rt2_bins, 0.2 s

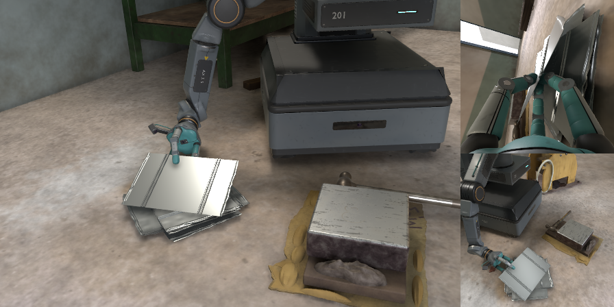R 346 -478 73, 98 -8 -17, -15 23 -96, 0, tips 0 -7 146, 6 4 146, -5 6 145. Camera 1373 -303 607, -89 -3 -45, -1 100 -5

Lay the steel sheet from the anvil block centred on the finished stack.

0 128 128 128 128 128 128 255 128 111 137 146 139 143 109 139 143
